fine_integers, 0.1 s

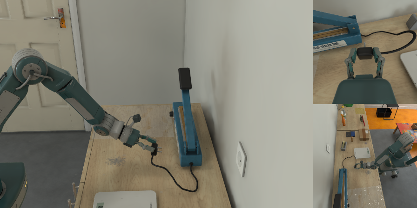R 633 153 118, 91 -16 -39, -19 -98 -2, 39. Base. Camera 617 -950 916, 2 87 -49, 100 -3 -1
63250,15306,11843,25420,-2573,16811,3914,0,0,0

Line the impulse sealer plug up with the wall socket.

63812,14162,12770,25984,-3684,16347,0,1,8,1
